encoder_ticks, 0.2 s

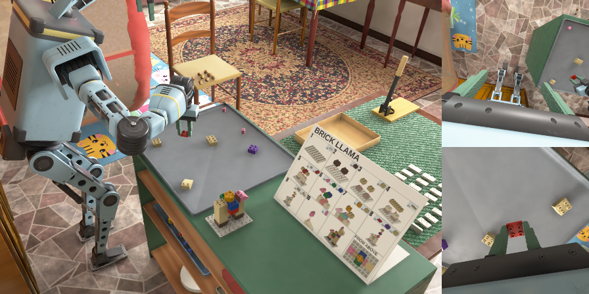R joints 33 75 -14 125 75 -95 172, 362 -410 88, 0 0 -100, -71 71 0, 31. L joints 133 10 -69 85 109 -115 82, 431 16 417, 0 0 -100, 0 -100 0, 110. Torso joints 432. Base. Camera -220 -1573 1036, 43 66 -62, 84 -54 0
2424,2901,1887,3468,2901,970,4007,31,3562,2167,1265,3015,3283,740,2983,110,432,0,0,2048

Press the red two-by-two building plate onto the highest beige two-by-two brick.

2319,2993,1953,3454,2952,1057,4002,0,3561,2167,1265,3014,3282,740,2983,110,432,0,0,2048
